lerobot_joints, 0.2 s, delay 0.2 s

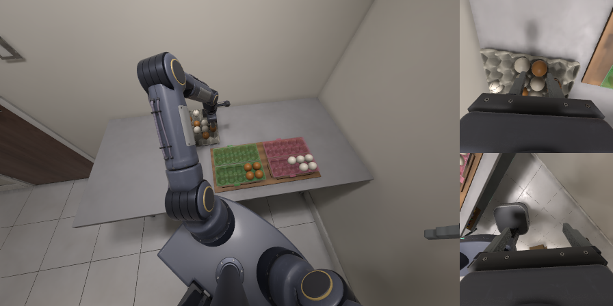R joints 19 -5 0 100 -19 79 -17, 326 -396 1156, 0 0 -100, 0 -100 0, 110. L joints 31 37 0 90 -35 34 -53, 485 485 901, 16 15 -97, -70 -68 -22, 43. Torso joints 568. Base. Head 35 58. Camera 28 40 1567, 43 30 -85, 57 -82 0
{"right_j1.pos": 19.3, "right_j2.pos": -5.1, "right_j3.pos": -0.3, "right_j4.pos": 99.7, "right_j5.pos": -19.1, "right_j6.pos": 79.1, "right_j7.pos": -17.1, "right_grip.pos": 100, "left_j1.pos": 30.8, "left_j2.pos": 36.6, "left_j3.pos": -0.3, "left_j4.pos": 89.9, "left_j5.pos": -34.8, "left_j6.pos": 34.3, "left_j7.pos": -52.6, "left_grip.pos": 39, "t1.pos": 568.0, "forward.pos": 0.0, "left.pos": 0.0, "turn_left.pos": 0.0, "pan.pos": 35.0, "tilt.pos": 58.0}

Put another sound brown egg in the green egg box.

{"right_j1.pos": 19.3, "right_j2.pos": -5.1, "right_j3.pos": -0.3, "right_j4.pos": 99.7, "right_j5.pos": -19.2, "right_j6.pos": 79.1, "right_j7.pos": -17.0, "right_grip.pos": 100, "left_j1.pos": 31.3, "left_j2.pos": 37.4, "left_j3.pos": -0.5, "left_j4.pos": 89.8, "left_j5.pos": -35.3, "left_j6.pos": 33.3, "left_j7.pos": -53.1, "left_grip.pos": 39, "t1.pos": 568.1, "forward.pos": 0.0, "left.pos": 0.1, "turn_left.pos": 0.0, "pan.pos": 35.0, "tilt.pos": 58.0}
